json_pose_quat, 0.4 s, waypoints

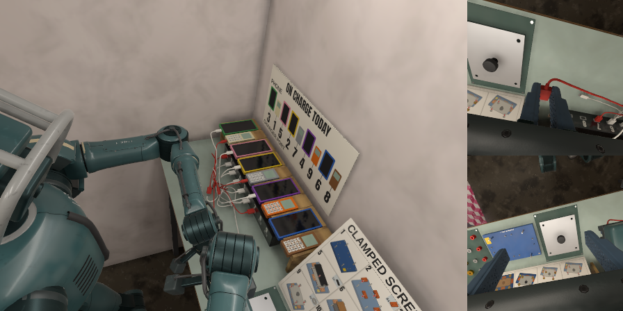R 362 -206 268, 0 0 -100, 0 100 0, 110. L 419 -51 131, 29 0 -96, -1 100 0, 15. Base. Camera 257 -405 866, 30 68 -67, 94 -33 9
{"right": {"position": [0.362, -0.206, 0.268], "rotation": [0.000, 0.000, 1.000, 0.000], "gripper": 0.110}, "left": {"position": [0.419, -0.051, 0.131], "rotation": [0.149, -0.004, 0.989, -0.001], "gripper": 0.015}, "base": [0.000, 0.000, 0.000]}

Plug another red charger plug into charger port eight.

{"left": {"position": [0.420, -0.048, 0.131], "rotation": [0.149, -0.017, 0.989, 0.001], "gripper": 0.007}}
